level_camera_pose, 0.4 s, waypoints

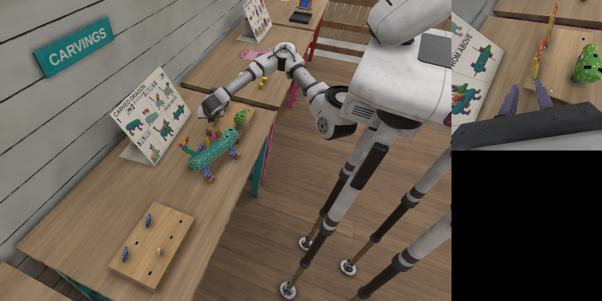R -61 787 985, -8 77 64, 99 -1 13, 34. Base. Camera 933, 1 72 69, 100 -2 0
R485697496492577564599499513034 B500500500

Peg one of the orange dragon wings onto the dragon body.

R489706509524576561593500464034
